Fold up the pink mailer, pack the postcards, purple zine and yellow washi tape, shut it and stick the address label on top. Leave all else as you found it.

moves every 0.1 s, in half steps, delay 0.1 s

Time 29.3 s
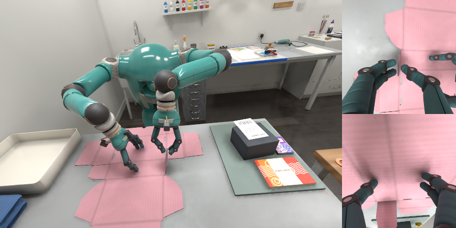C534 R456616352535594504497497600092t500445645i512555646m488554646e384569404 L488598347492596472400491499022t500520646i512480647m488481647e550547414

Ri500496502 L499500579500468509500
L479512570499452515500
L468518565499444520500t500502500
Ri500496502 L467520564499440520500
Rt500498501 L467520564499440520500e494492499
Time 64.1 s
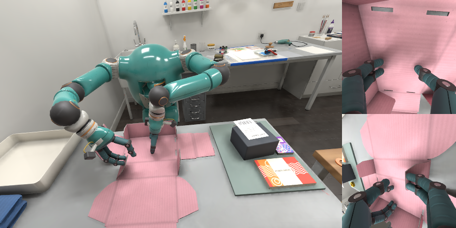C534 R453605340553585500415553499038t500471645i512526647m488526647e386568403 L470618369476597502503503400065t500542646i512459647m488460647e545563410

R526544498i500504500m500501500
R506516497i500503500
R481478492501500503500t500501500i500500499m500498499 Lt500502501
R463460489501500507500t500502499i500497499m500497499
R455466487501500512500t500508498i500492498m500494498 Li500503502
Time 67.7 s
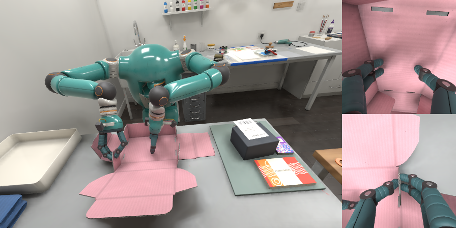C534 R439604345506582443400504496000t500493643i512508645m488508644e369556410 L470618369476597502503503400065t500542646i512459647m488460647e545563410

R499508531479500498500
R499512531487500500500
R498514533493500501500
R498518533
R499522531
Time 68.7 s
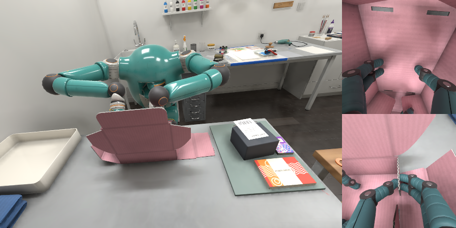C534 R439608361506571430400504495000t500493643i512507644m488508645e361559413 L470618369476597502503503400065t500542645i512459646m488460647e545564410

Rt500516491i500489496
hold
Lt500505501
Lt500502501i500502502m500502500
L500510500t500491501i500510501m500510500
L502478501t500488501i500512501m500512500
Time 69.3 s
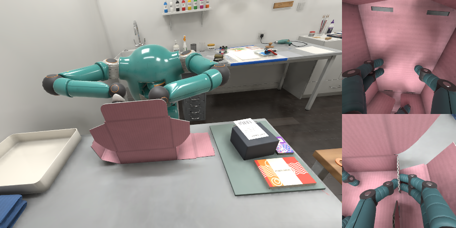C534 R439609362506572431400504496000t500493643i512507644m488508645e361559413 L470618369476597503503503400065t500542645i512460646m488460647e545564410

L506438501499502502500t500488500i500512500m500511500
L511406501496504503500t500494499i500506499m500505500
L516414504492512503500t500497499i500503499
L520436506484524505500t500489497i500509498m500508498
L523458508476536508500t500499500i500501500m500501500
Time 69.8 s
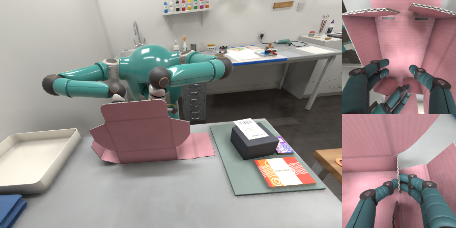C534 R439609362506572431400504495000t500493643i512507644m488508645e361559413 L473599370474597499493497400039t500529645i512473646m488472646e550555412

L524474510469544508500
L525482513466548509500
L525484513467548512500
L523486512468548510500
Rm500486493 L524486510466548509500
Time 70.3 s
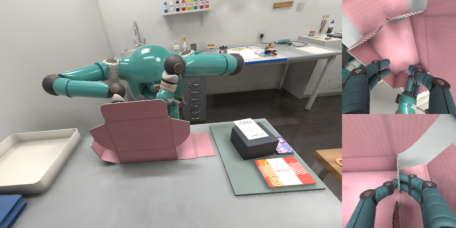C534 R439609362506572431400504495000t500493643i512507644m488508645e361559413 L479593373461591484454465418039t500529645i512473647m488473647e565556420

L524484510466548509500e554510540
L526484511467550512500e549510539
L524484510467550512500e547512543
L524486510466548509500
L521490507469544508500
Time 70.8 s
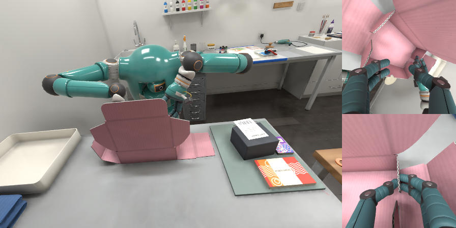C534 R439609361506572431400504495000t500493643i512507644m488508645e362558413 L486587376443579477430439462040t500529645i512473647m488472647e578559430

L520510506476536508500
R499510497 L513526498484524505500
L505548491
Ri500490496 L500540491497504501500
L500518496
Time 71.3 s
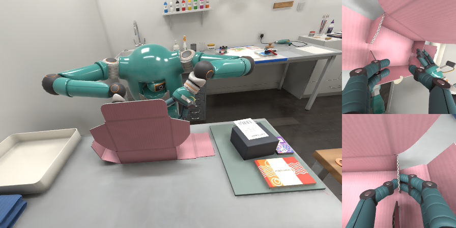C534 R439609362506572431400504495000t500493643i512507644m488508645e361558413 L488594376436574479427433484040t500529645i512473647m488472647e582564434

hold
hold
hold
L500508487
L501516473
L501520469
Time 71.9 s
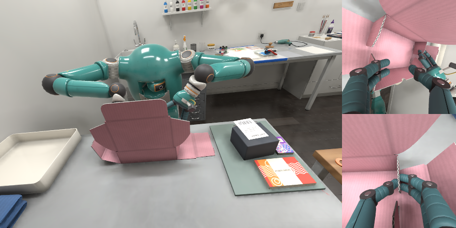C534 R439609362506572431400504495000t500493643i512507644m488508645e362558413 L488596373436574479427433485039t500529645i512473647m488473647e581567433

L501520469
L501520469
L501520471
L501518480
L500518491
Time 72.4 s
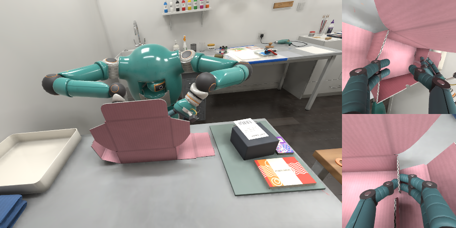C534 R439609362506572431400504495000t500493643i512507644m488508645e362558413 L489601366436574479427433485039t500529645i512473646m488473647e578570430

Lm500498500
hold
Ri500491497 L499510497i500497500
Li500497501m500495501
R501502498500500500500 Li500496501
Lm500494501
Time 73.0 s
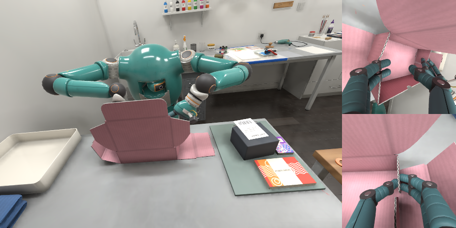C534 R439609362506572431400504495000t500493643i512507644m488508645e362558413 L489601366437575479427434485037t500529645i512474646m488475646e578570430

Li500495501m500494501
hold
R501502498500500500500 Li500494501m500494501
hold
Rt500517491i500490497m500485492 Li500493502
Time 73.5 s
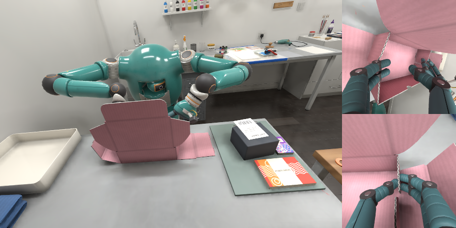C534 R439609362506571430400504495000t500493643i512507644m488508645e362558413 L489601365437575479427434485039t500529645i512474646m488473647e578570430

hold
Rt500516491m500485493
Rt500508496i500495498m500493497 Li500493501
Rt500499500i500500499m500501500
Rt500498500i500502500m500502500
Rt500497500i500503500m500503500
Rt500497500i500503500m500503500
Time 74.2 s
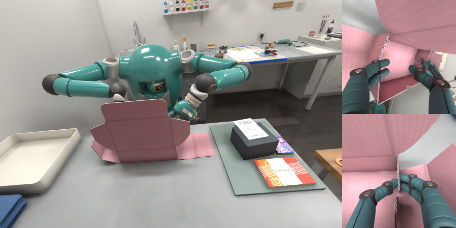C534 R439609362506571430400504495001t500491643i512509644m488509645e362559413 L489601365437575479427434485040t500529645i512472647m488472647e578570430

R499500497i500503500
Rt500497500i500503500m500503500
Rt500496501i500504501m500503501
Rt500495501m500504501 Lm500496500
Rt500496502i500503502
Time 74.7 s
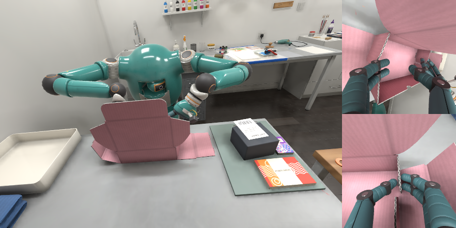C534 R439609362506572431400504495010t500486644i512513645m488513645e361558413 L489601365437575479427434485040t500529645i512472647m488472647e578570430

R501502498502500501500 Lm500497500
R501500498504500500500t500498501i500503501m500502501
R500480500 Lm500497501
R500452504504500500500t500499500i500501500 Li500495500
R501432507515496497500t500491500i500509500m500509500
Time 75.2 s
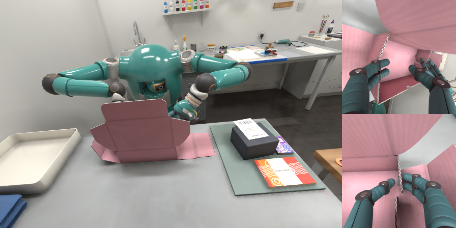C534 R439607362506573432400504495017t500483645i512517647m488516647e361557413 L489601365437575479427434485040t500529645i512472647m488472646e578570430

R499426506531494492500t500487500i500512500m500513500
R492428503544492485500
R482436500550490481500m500507500
R458450498548488478500
R427468498539488473500
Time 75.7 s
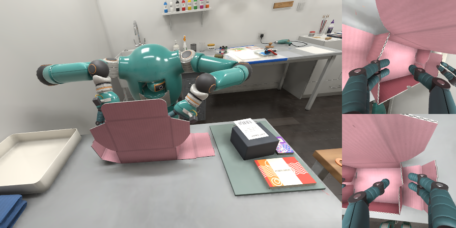C534 R436587364520590461402519492042t500470646i512528647m488529647e356548419 L489601365437575479427434485040t500529645i512472646m488472647e578570430

R403492495527492469500
R393512489520498463500e423518570 Lm500497500
R392528486512506456500 Li500495501
R395542485505512451500
R423536487503510461500 Li500495502
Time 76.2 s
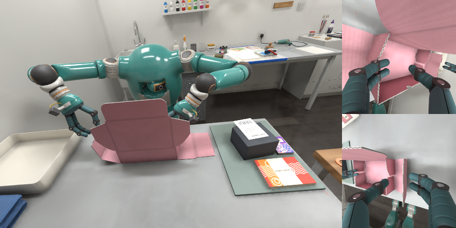C534 R413587363549585479413549495043t500469646i512529647m488529647e340552434 L489601365437575479427434485040t500529645i512472646m488472647e578570430

R466516491500506482500 Lm500497501
R495504497
hold
hold
R501502498
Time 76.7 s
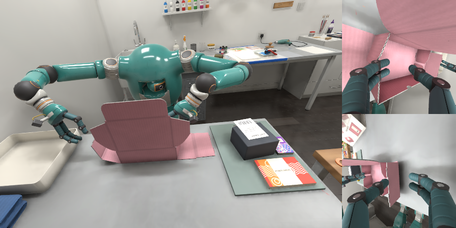C534 R402591361562575477423563499043t500469646i512529647m488529647e334554442 L489601365437575479427434485040t500529645i512472647m488472647e578570430

hold
R504510497
R506540497 L498508499i500495500
R514566496498500499500i500501500 L498506499
R522564496498502495500
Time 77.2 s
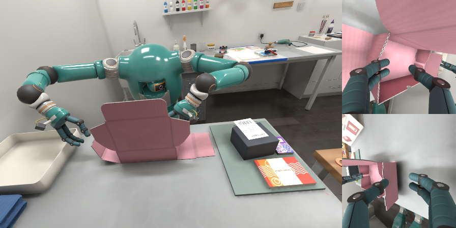C534 R404599361562575476423563499043t500469646i512529647m488529647e334557441 L489601365437575479427434485040t500529645i512472647m488472647e578570430

R531546496498502490500
R544522494495504484500
R554506492493506478500t500499500i500501500m500501500 Lm500498500
R557496494492508476500
R557492494492510476500t500498500 Li500497501
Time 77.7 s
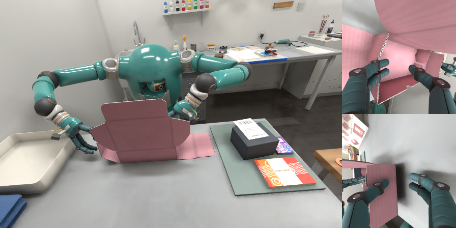C534 R416604359572563470434575499043t500469645i512530647m488530647e334562440 L489601365437575479427434485041t500529645i512471647m488471647e578570430

R558490497492510480500e504504493
R558492497493510487500t500497500i500501500m500501500 Lm500499500
R556494496493512496500
R554498497493510505500
R548502498493508512500 Li500497500
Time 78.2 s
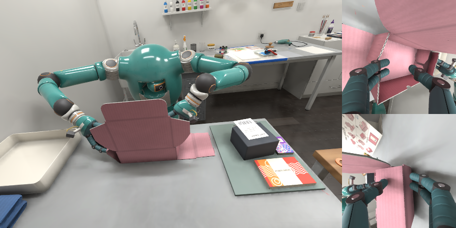C534 R430602358574554460441581500047t500467645i512531647m488531647e336562437 L489601365437575479427434485040t500529645i512472647m488472647e578570430

R542504497494506520500i500499500m500499500
R536506496494506524500t500504499i500497499m500495499
R529508497494506529500t500507499i500495499m500494499e533480468 Lm500499500
R522508498494506533500e536478467
R515508497495506536500
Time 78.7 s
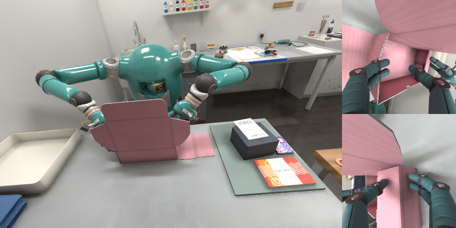C534 R440603358559565453426567499044t500468645i512528646m488530646e343557428 L489601365437575479427434485040t500529645i512472647m488472647e578570430

R511512497494504537500t500504500m500495500
R509516496492504537500t500503500i500498500m500494500
R508522497492504537500t500503500i500497500m500494500
R508528497490506536500
R505534498490506533500 Li500496500
